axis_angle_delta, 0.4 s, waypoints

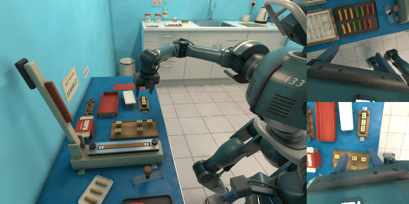R 482 -322 909, 5 -35 -94, -99 -16 0, 60. L 416 279 925, 33 -18 -93, -54 -84 -2, 110. Camera 619 391 1333, -21 -81 -55, -97 24 2

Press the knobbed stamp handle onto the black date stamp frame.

right position: 1.6 9.9 -0.2; rotation: 0.00 0.01 1.00 9.4
left position: -0.1 0.7 -0.4; rotation: 0.11 0.78 0.62 3.6
